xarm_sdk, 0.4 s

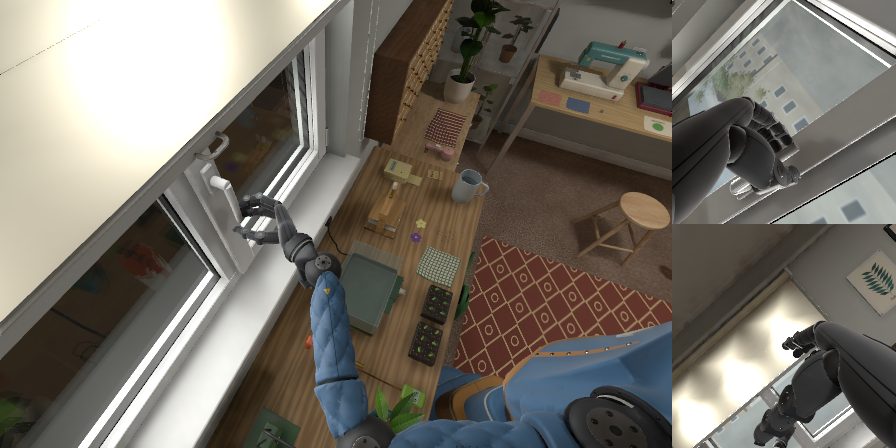R 386 -105 1860, -13 99 0, 94 12 31, 96, tips 17 -13 122, 29 106 124, 6 107 125, -18 107 121. L 617 635 1484, 45 89 0, -89 45 -1, 29, tips 17 -24 124, 26 -69 125, 6 -70 125, -14 -69 121. Camera 182 591 2075, 51 -21 -84, -35 -94 2
right.set_servo_cartesian([385.9, -105.3, 1859.9, 89.1, -71.9, -171.9])
right.set_gripper_position(850)
right.move_thumb(16.8, -12.7, 121.9)
right.move_index(29.1, 105.9, 123.5)
right.move_middle(5.6, 107.0, 124.6)
right.move_ring(-18.0, 106.8, 121.1)
left.set_servo_cartesian([616.8, 634.6, 1483.8, -111.4, 89.5, -48.3])
left.set_gripper_position(253)
left.move_thumb(16.5, -24.2, 123.9)
left.move_index(25.5, -69.0, 124.6)
left.move_middle(5.6, -69.7, 124.5)
left.move_ring(-14.5, -68.5, 121.3)

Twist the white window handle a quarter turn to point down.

right.set_servo_cartesian([383.7, -102.2, 1860.5, 89.7, -71.7, -172.5])
left.set_servo_cartesian([599.8, 663.9, 1484.9, 71.7, 87.3, -221.6])
left.set_gripper_position(145)
left.move_thumb(16.6, -24.1, 123.9)
left.move_index(24.4, -54.2, 120.4)
left.move_middle(5.6, -54.4, 119.2)
left.move_ring(-14.4, -66.6, 121.0)
